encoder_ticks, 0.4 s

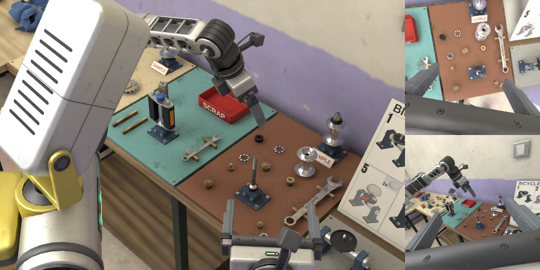R joints 38 43 -6 129 -73 60 -17, 373 -93 391, 25 97 -8, 97 -24 3, 110. L joints 104 72 -84 118 -97 94 60, 437 326 261, 38 10 -92, 26 -97 0, 110. Torso joints 398. Base. Camera 188 -624 1035, 11 74 -66, 99 -16 -1
2478,2539,1981,3516,1212,2734,1852,110,3236,2863,1093,3386,947,3115,2725,110,398,0,0,2048

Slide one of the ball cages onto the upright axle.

2478,2539,1981,3516,1212,2734,1853,110,3161,2904,1060,3388,874,3037,2724,43,398,0,0,2048
